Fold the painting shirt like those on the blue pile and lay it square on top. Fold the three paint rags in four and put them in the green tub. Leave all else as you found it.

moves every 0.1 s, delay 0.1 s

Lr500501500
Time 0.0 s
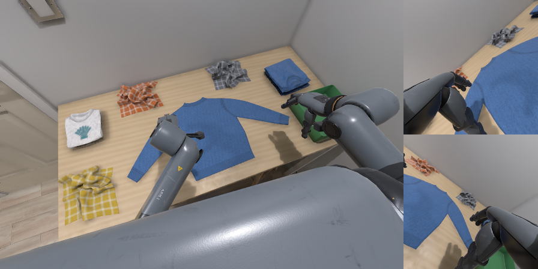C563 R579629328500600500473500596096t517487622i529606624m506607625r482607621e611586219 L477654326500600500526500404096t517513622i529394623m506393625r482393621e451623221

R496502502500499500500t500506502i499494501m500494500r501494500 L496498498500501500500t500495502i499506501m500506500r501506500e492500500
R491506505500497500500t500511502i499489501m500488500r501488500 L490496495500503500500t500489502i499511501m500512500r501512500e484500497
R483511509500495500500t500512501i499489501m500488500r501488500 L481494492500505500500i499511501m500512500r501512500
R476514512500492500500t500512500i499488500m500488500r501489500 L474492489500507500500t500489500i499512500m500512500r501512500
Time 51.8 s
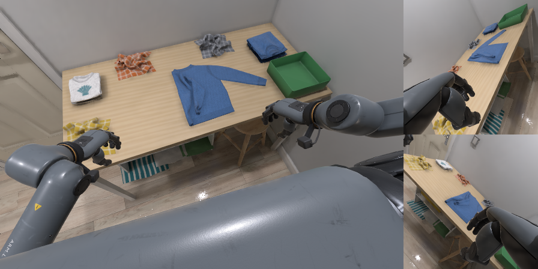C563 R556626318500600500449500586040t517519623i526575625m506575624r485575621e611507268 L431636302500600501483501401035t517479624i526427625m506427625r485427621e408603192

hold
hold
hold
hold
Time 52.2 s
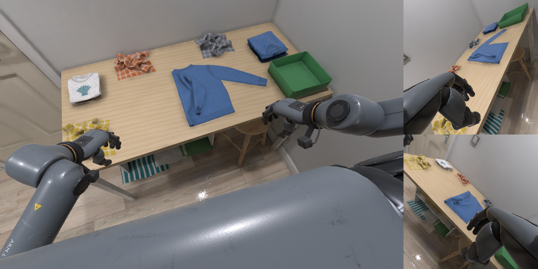C563 R557626318500600500449500586040t517519623i526575625m506575624r485575621e611506267 L432636301500600501483501401035t517479624i526427625m506427625r485427621e408603191

B500500494
B500500484
B500500470
L501500500 B500500457
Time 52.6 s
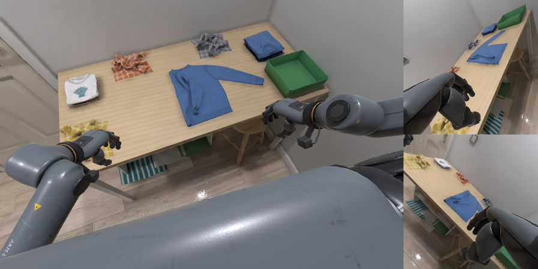C564 R557626317500600500449500586040t517519623i526575625m506575624r485575621e611506267 L432636301500600501483501401035t517479624i526427625m506427625r485427621e409603190

R502500498 L502499500 B500500446
B500500437
B500500431
B500500426
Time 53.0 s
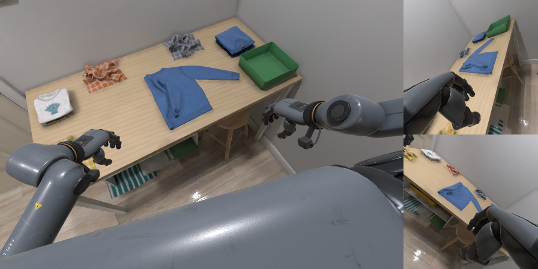C563 R557626317500600500449500586040t517519623i526575625m506575624r485575621e611506266 L432636302500600501483501401035t517479624i526427625m506427625r485427621e408603191

L500500500 B500500423
B500500422
B500500423
B500500426
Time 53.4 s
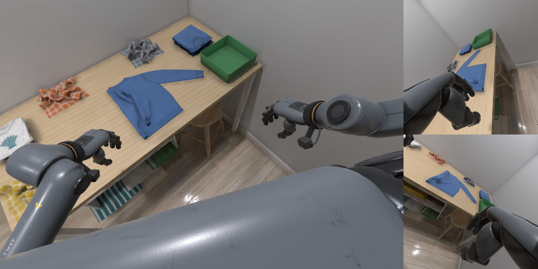C563 R557626317500600500449500586040t517519623i526575625m506575624r485575621e610506269 L432636302500600501483501401035t517479624i526427625m506427625r485427621e409603189

B500500432
B500500440
B500500450
B500500461
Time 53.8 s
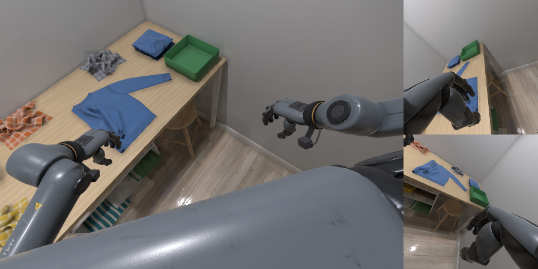C563 R557626317500600500449500586040t517519623i526575625m506575624r485575621e611506266 L432636302500600501483501401035t517479624i526427625m506427625r485427621e408603191

B500500473
L499500499 B500500486
R499499501 L498500499 B503500496
B510500501
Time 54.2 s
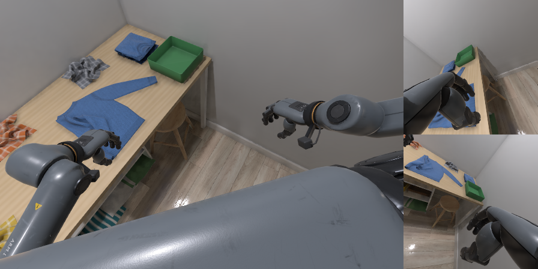C563 R557626317500600500449500586040t517519623i526575625m506575624r485575621e611507266 L432636301500600501483501401035t517479624i526427625m506427625r485427621e408603191

R499500501 B520500501
B531500501
B542500501
B550500501
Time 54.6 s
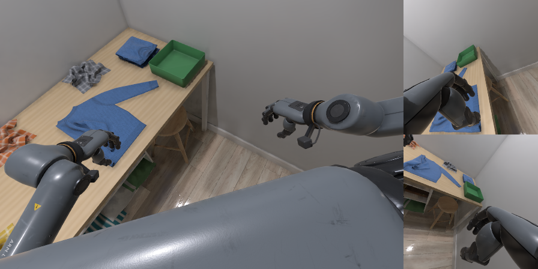C563 R556626318500600500449500586040t517519623i526575625m506575624r485575621e611506268 L431636302500600501483501401035t517479624i526427625m506427625r485427621e408603192

B557500501
B562500501
B566500501
B567500501
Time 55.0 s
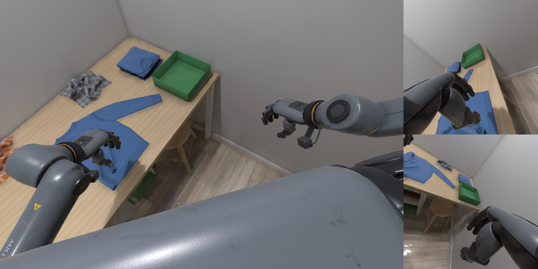C563 R557626318500600500449500586040t517519623i526575625m506575624r485575621e611506267 L432636302500600501483501401035t517479624i526427625m506427625r485427621e408603191

B567500501
B566500501
B562500501
R500500499 B555500501
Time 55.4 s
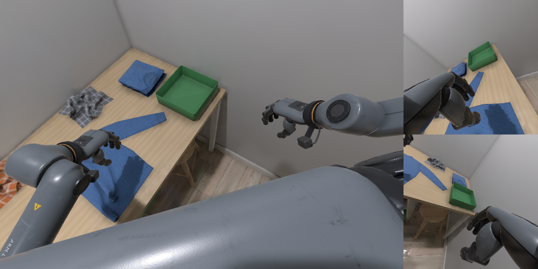C564 R557626317500600500449500586040t517519623i526575625m506575624r485575621e611506266 L432636301500600501483501401035t517479624i526427625m506427625r485427621e408603190

B548500501
L501499497 B540500500
B530500500
B519500500
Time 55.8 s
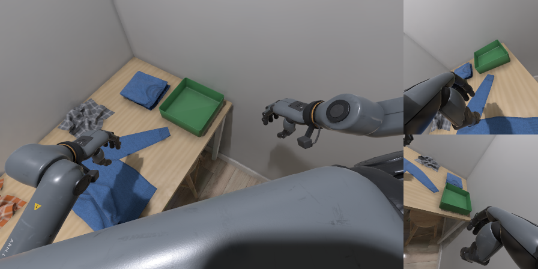C564 R557626317500600499449501586040t517519623i526575625m506575624r485575621e612506264 L432636301500600500483500401035t517479624i526427625m506427625r485427621e409603189

B509500501
B502500506
B499500518
B499500533
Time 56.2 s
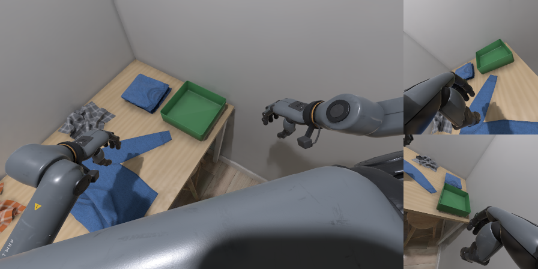C563 R557626318500600500449500586040t517519623i526575625m506575624r485575621e611506267 L432636301500600501483501401035t517479624i526427625m506427625r485427621e408603191

R498500501 B500500547
L498501501 B500500558
R498500502 B500500566
L499500499 B500500572
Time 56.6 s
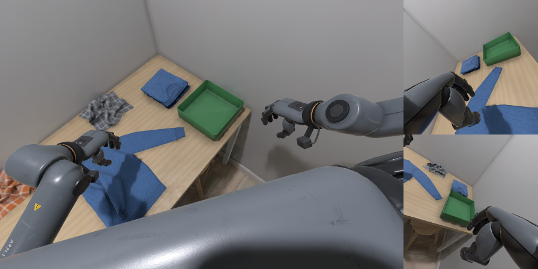C564 R556626317500600500449500586040t517519623i526575625m506575624r485575621e611506266 L432636301500600501483501401035t517479624i526427625m506427625r485427621e408603190

B500500575
B500500576
B500500574
B500500569
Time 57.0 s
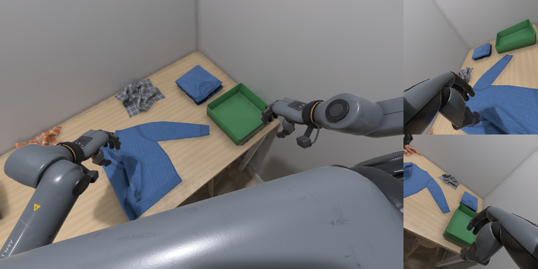C563 R556626318500600500449500586040t517519623i526575625m506575624r485575621e611507267 L431636301500600501483501401035t517479624i526427625m506427625r485427621e408603191

B500500561
B500500550
B500500538
R501500499 B500500524
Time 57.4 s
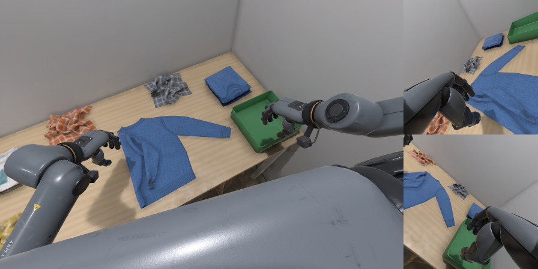C563 R556626318500600500449500586040t517519623i526575625m506575624r485575621e612506265 L431636301500600501483501401035t517479624i526427625m506427625r485427621e408603192

B500500510
R502500500 L502500501
hold
hold
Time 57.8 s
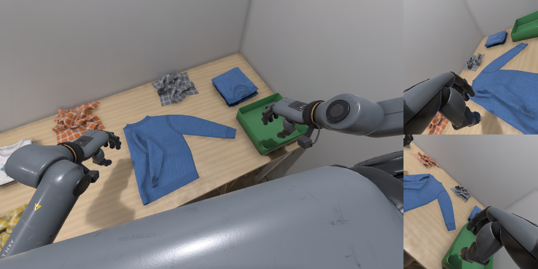C563 R557626318500600500449500586040t517519623i526575625m506575624r485575621e611506267 L432636301500600501483501401035t517479624i526427625m506427625r485427621e408603191

hold
hold
R502500504 L506502504
R506500509500501500500 L513505509
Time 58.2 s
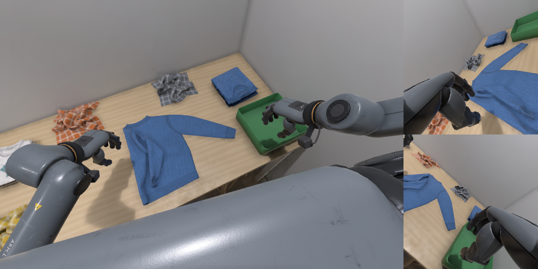C563 R557626318500600500449500586040t517519623i526575625m506575624r485575621e611507267 L433637302500600501483501401035t517479624i526427625m506427625r485427621e408603192

R510500515500502500500 L521508514
R512500519500503500500 L527511518
R513500520500503500500 L533513521
R513500521500503500500 L537514523
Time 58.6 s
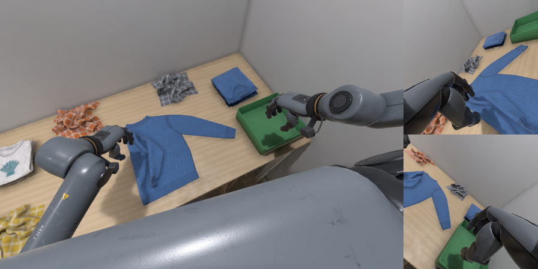C563 R561626324500600500452500588040t517519623i526575625m506575624r485575621e612508267 L442641308500600501483500401035t517479624i526427625m506427625r485427621e410608198

R513500521500503500500 L540514523500500500500
R514500521500503500500 L542514523
R514499522501503500500 L543514522
R514499521501504500500 L543513521
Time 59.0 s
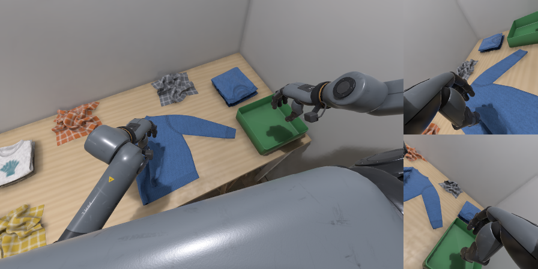C563 R567626335500600500456500590040t517519623i526575625m506575624r485575621e615512268 L461648319500600500483500401035t517479624i526427625m506427625r485427621e421618215

R514499521500504500500 L544513520
R513500521500503500500 L544513519
R512500520500503500500 L546512518
R512500519500503500500 L547511517500499499500e521502530
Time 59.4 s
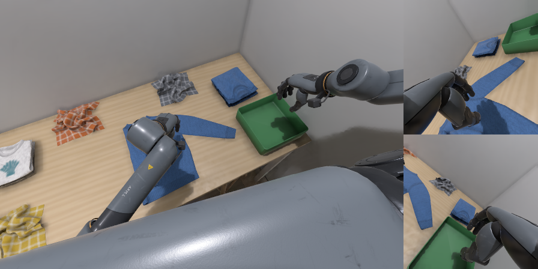C563 R573626343500600499460500592040t517519623i526575625m506575624r485575621e616514269 L478653327500600500484500401035t517479624i526427625m506427625r485427621e430621224

R511500516501502500500 L548509517e508497539
R508500511 L548509517e501492546
R503499506500501500500 L547510517e502488549
L545511517e512488543
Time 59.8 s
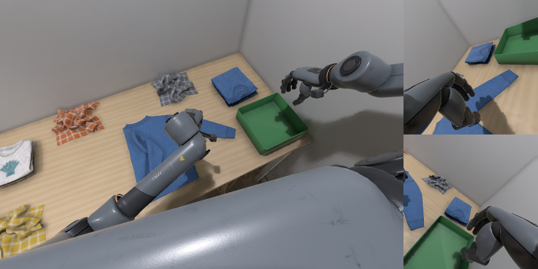C563 R576626349500600500463500593040t517519623i526575625m506575624r485575621e616517271 L501658335500600500484500401035t517479624i526427625m506427625r485427621e436618246

L544513516500499500500e525491531
L543514514e534493522
L540517512e529490522
L536521511e520485528
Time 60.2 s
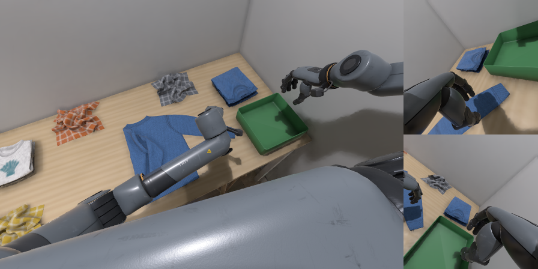C563 R576626349500600499463500593040t517519623i526575625m506575624r485575621e616517271 L518663341499600499485499401036t517479624i526427625m506427625r485427621e445615256

L529525510e516483528
L523527508e516483523
L517523505e514486517
L512516503e511489512
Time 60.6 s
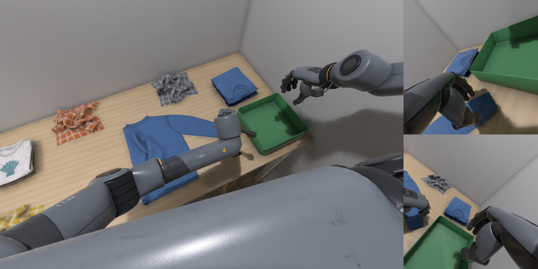C563 R576626349500600500463500593040t517519623i526575625m506575624r485575621e616517271 L530674345499600500485500401036t517479624i526427625m506427625r485427621e454608267

L506508501e506494506
hold
L499501500
hold
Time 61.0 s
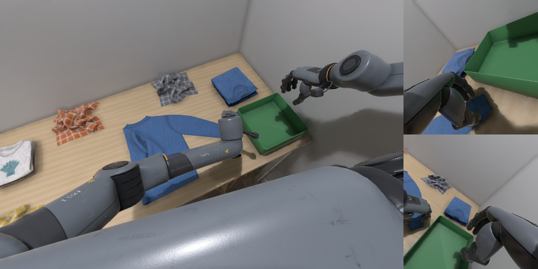C563 R576626349500600500463500593040t517519623i526575625m506575624r485575621e616517272 L532677346500600500485500401036t517479624i526427625m506427625r485427621e457606270

L500500500
hold
L500502500
R500500500 L500506500e500498503
L500508500e500496505
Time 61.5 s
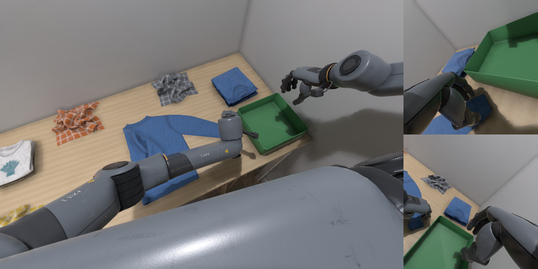C563 R576626349500600500463500593040t517519623i526575625m506575624r485575621e616517272 L532678346500600500485500401036t517479624i526427625m506427625r485427621e457605271

L499508501e500496505
L500507500501500499500e500497503
L500506500e501497503
L499504500500500500500
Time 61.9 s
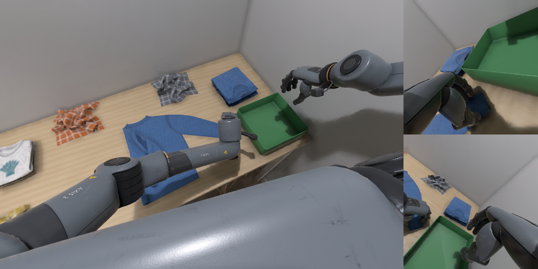C563 R576626349500600499463500593040t517519623i526575625m506575624r485575621e616517271 L533681346500600501485501401036t517479624i526427625m506427625r485427621e458604272

hold
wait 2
L500500500
L500501500
L500503500
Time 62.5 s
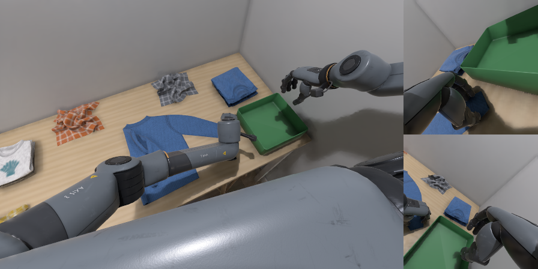C563 R576626349500600500463500593040t517519623i526575625m506575624r485575621e616517272 L532682346500600500485500401036t517479624i526427625m506427625r485427621e458604273

L500503500
L500503500
L500503500
hold
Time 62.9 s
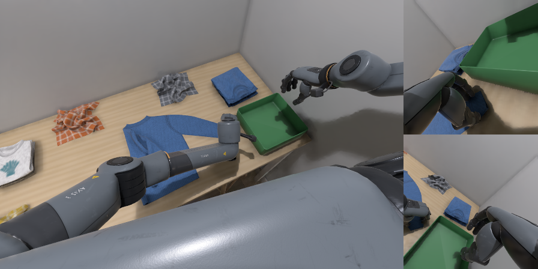C563 R576626349500600500463500593040t517519623i526575625m506575624r485575621e616517272 L533683346500600501485501401035t516479624i526428625m506428624r485427621e459604272

hold
Lm500499500
Li500499500
Lt501500500
Lt501494500i500505500m500504500r500505500
hold
L499503500t500495500m500504500r500505500
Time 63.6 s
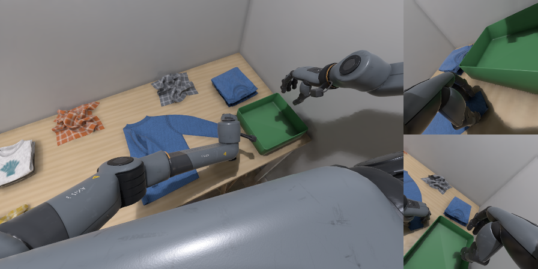C563 R576626349500600500463500593040t517519623i526575625m506575624r485575621e616517272 L533683346500600501485501401030t517476624i526430625m506430624r485430621e459604272

L499503500t500495500i500505500m500504500r500505500
Li500505500m500504500r500505500
Lt500495500i500505500m500504500r500505500
Lt500495500i500505500m500504500r500505500
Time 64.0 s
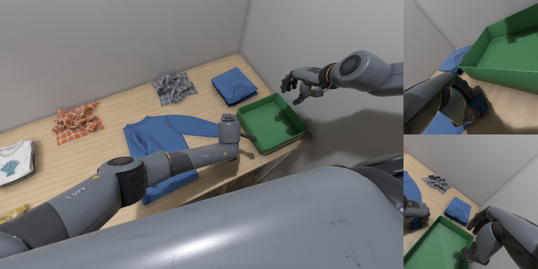C563 R576626349500600500463500593040t517519623i526575625m506575624r485575621e616517272 L533683346501600500485501401022t517473624i525435625m506434624r486435621e459604273

Lt500495500i500505500m500504500r500505500
L499502500t500494500i500505500m500504500r500505500
Lt500494500i499505500m500504501r500505500
L499503500t500494500i499506500m500504501r500506500
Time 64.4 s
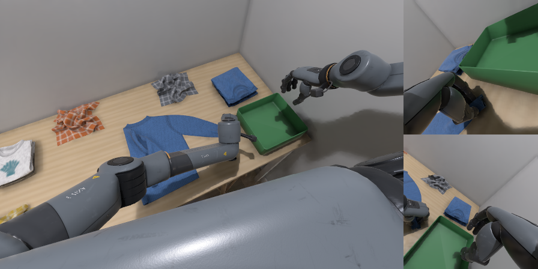C563 R576626349500600500463500593040t517519623i526575625m506575624r485575621e616517272 L533683346501600500485500401010t516467624i525441625m506439624r486442621e459604272

Lt501494500i499506500m500505500r501506500
Lt501494500i499506500m500506500r501506500
Lt501493499i499507499m500506499r501506500
L498503500t500492499i499507498m500506499r500505500
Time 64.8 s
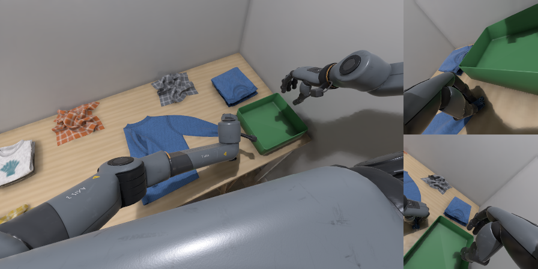C563 R576626349500600500463500593040t517519623i526575625m506575624r485575621e616517272 L533683346501600501485501401001t516463625i524446626m506445625r487449621e459604272

Lt500496499i500504499m500506500
hold
Lt501489497i499507498m500503499
Lt502478493i499513496m500504497
Lt504468487i499518492m500507495
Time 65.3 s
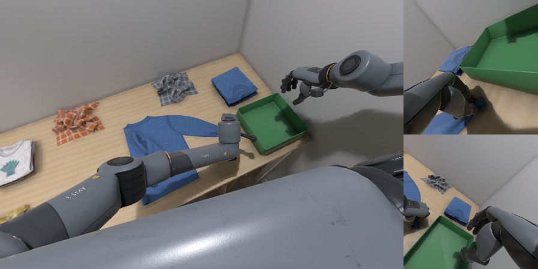C563 R576626349500600500463500593040t517519623i526575625m506575624r485575621e616517272 L533683346501600501485501401000t516463625i524447626m506447625r487452621e459604273

Lt504466485i498520491m500508495
L498502500
hold
L499503500
L499503500
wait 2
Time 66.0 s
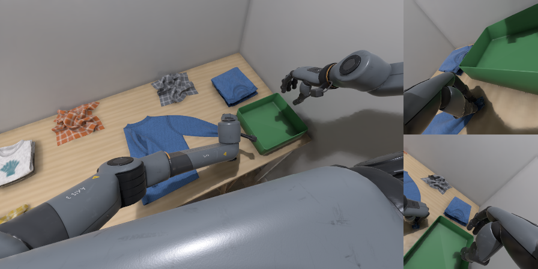C563 R576626349500600500463500593040t517519623i526575625m506575624r485575621e616517272 L533683346501600501485501401000t516462625i524446626m506446625r487452621e459604273

hold
L498498501
L495496501e491497506
L494492501e486493511
L493487500500501500500e483490513
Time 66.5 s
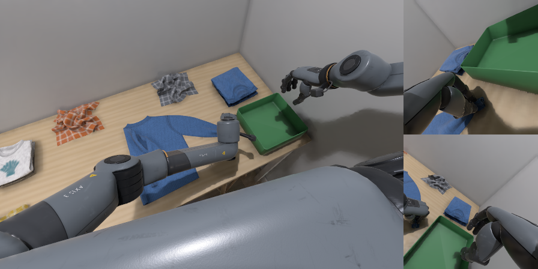C563 R576626349500600500463500593040t517519623i526575625m506575624r485575621e616517272 L531681346500600501485501401000t516462625i524446626m506446625r487452621e457603273

L492483500e481489514
L490482500499501501500e480490512
L488480501499502501500
L486478501
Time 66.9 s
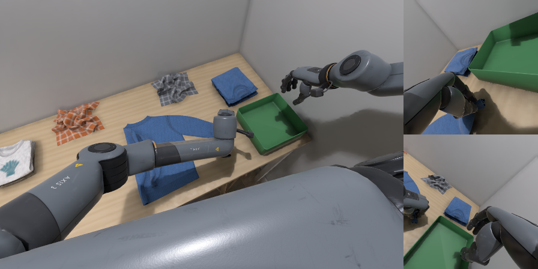C563 R576626349500600500463500593040t517519623i526575625m506575624r485575621e616517272 L527673346500600500483500401000t516462625i524446626m506446625r487452621e447598279

L484478501
L483477501
L480477501
L479477501499499500500
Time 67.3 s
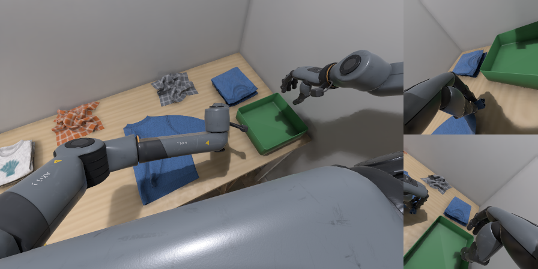C563 R576626349500600500463500593040t517519623i526575625m506575624r485575621e616517272 L520663347500600500483500402000t516462625i524446626m506446625r487452621e437596280

L477478501
L476478501500499500500
L475480501500498500500
L475481500
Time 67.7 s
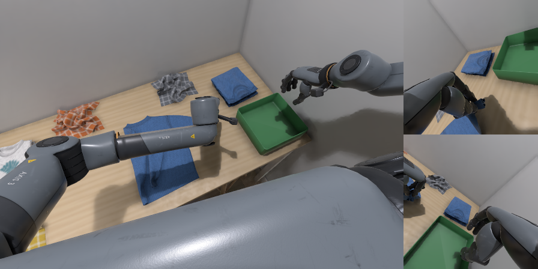C563 R576626349500600499463500593040t517519623i526575625m506575624r485575621e616517272 L511654347500600500484500401000t516462625i524446626m506446625r487452621e428594280

L474482499499498501500
L474483499500497501500
L473484498500496500500
L472485498500495500500
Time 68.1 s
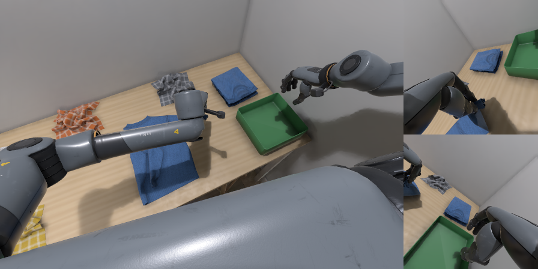C563 R576626349500600499463500593040t517519623i526575625m506575624r485575621e616517272 L498646347500600500489500401000t516462625i524446626m506446625r487452621e416591277

L471486497499495500500
L471486496499495500500
L470488495500495500500
L470490495500495501500e479491489
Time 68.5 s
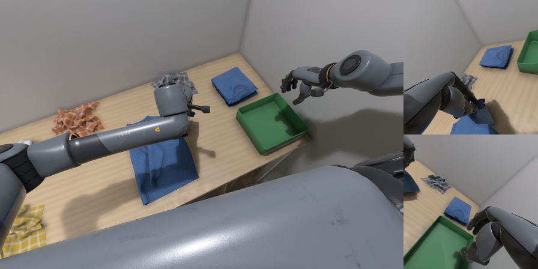C563 R576626349500600499463500593040t517519623i526575625m506575624r485575621e616517272 L486640345500600500496500400000t516462625i524446626m506446625r487452621e407589272

L470491494500494501500
L470492494500494500500
L470493493499494500500
L469493492499493500500
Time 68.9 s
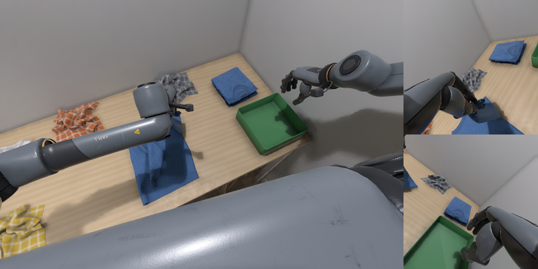C563 R576626349500600499463500593040t517519623i526575625m506575624r485575621e616517272 L473636342500600500505500400000t516462625i524446626m506446625r487452621e398586266

L469494491500493500500
L469497490500493501500e483491483
L471498490500493501500
L472501489500494500500
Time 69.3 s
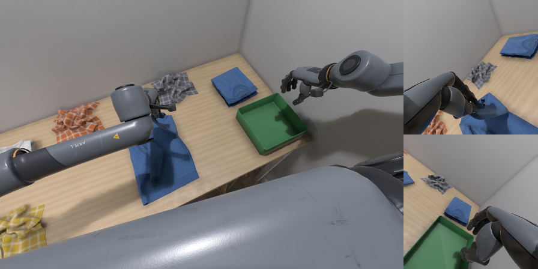C563 R576627349500600500463500593040t517519623i526575625m506575624r485575621e616517272 L460635338500600500516500401000t516462625i524446626m506446625r487452621e391583258

L472505489500495500500
L473509488499495500500
L474514488499494500500
L474517488500495500500
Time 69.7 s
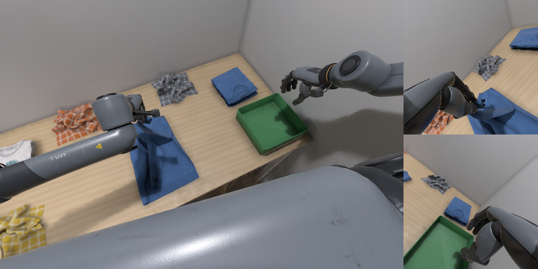C563 R576627349500600500463500593040t517519623i526575625m506575624r485575621e616517272 L448639333500600500524500403000t516462625i524446626m506446625r487452621e386582248

L474518487500495501500e491496480
L475518487500495501500e492495482
L477517488500496500500e493496482
L478517488500497500500e494496482
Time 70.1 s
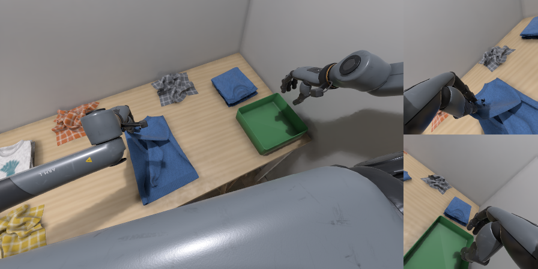C563 R576626349500600500463500593040t517519623i526575625m506575624r485575621e616517272 L438645328499600500530500404000t516462625i524446626m506446625r487452621e383580242

L480516488500497500500e495496484
L482516488
L484515489500498500500
L485513490500498500500
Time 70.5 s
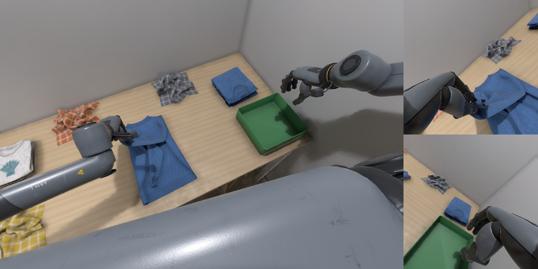C563 R576626349500600500463500593040t517519623i526575625m506575624r485575621e616517272 L429653323500600500533500406000t516462625i524446626m506446625r487452621e381578233

L488512491
L490510493500499500500
L492508495
L495506496500499500500
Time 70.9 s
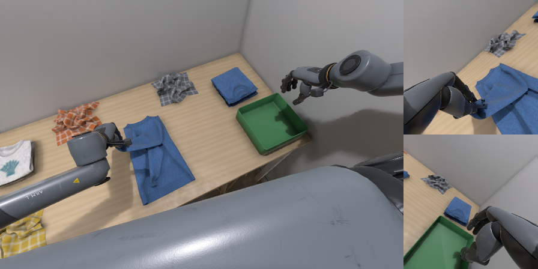C563 R576626349500600500463500593040t517519623i526575625m506575624r485575621e616517272 L425657320500600500535500406000t516462625i524446626m506446625r487452621e380578230

L497503497
L499501499
hold
hold
hold
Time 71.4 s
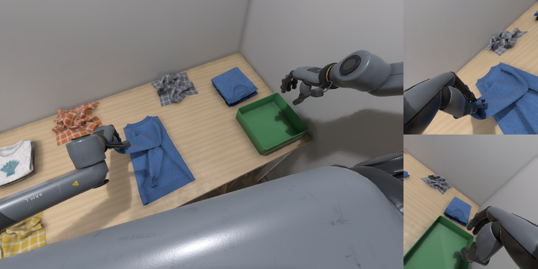C563 R576626349500600500463500593040t517519623i526575625m506575624r485575621e616517272 L424658319500600500535500406000t516462625i524446626m506446625r487452621e380578229

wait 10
L497500500
L493501500
L489502499
L488502499
